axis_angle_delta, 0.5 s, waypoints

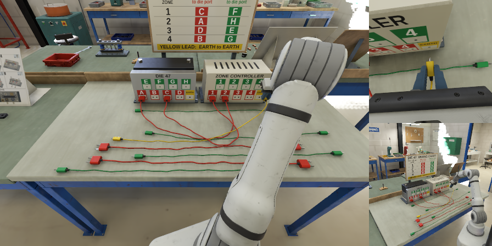R 541 -461 88, 41 -13 -90, -32 -95 -1, 15. Base. Camera 3 125 550, 70 -22 -68, -30 -95 0

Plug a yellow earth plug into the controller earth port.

position: 1.9 -0.8 -2.9; rotation: -0.18 -0.15 0.97 0.9; gripper: 0.0
base: 0.0 0.0 0.0
